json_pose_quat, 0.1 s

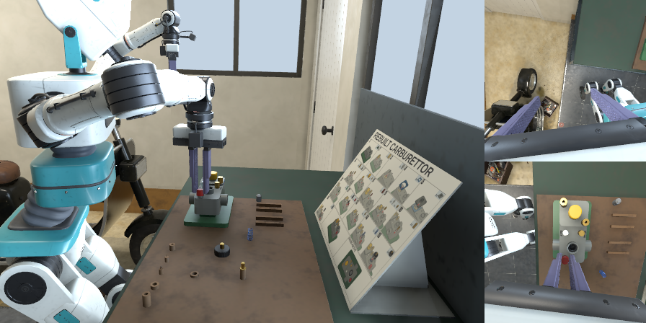R 382 -193 112, 0 0 -100, 93 -38 0, 19. L 336 413 318, 0 0 -100, 0 -100 0, 128. Base. Camera 293 -1062 455, 21 93 -29, 98 -22 2
{"right": {"position": [0.382, -0.193, 0.112], "rotation": [0.000, 0.830, 0.557, 0.001], "gripper": 0.019}, "left": {"position": [0.336, 0.413, 0.318], "rotation": [0.000, 1.000, 0.000, 0.000], "gripper": 0.128}, "base": [0.000, 0.000, 0.000]}

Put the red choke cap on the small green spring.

{"right": {"position": [0.382, -0.191, 0.112], "rotation": [-0.001, 0.830, 0.557, 0.002], "gripper": 0.029}, "left": {"position": [0.337, 0.413, 0.318]}}
